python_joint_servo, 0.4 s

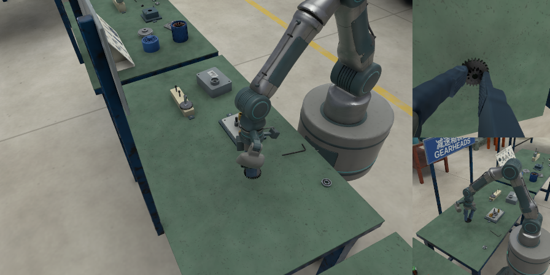R joints 9 22 113 12 40 25, 534 -49 923, 11 12 -99, 68 72 16, 26. Torso joints 119. Base. Camera 1029 326 1717, -46 -53 -72, -71 70 -6
arm.servo_j([0.162, 0.383, 1.975, 0.207, 0.706, 0.443])
arm.gripper.move(0.026)
torso.move(0.119)
base.move(0.000, 0.000, 0.000)

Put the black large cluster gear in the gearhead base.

arm.servo_j([0.366, 0.313, 2.085, 0.218, 0.715, 0.130])
arm.gripper.move(0.017)
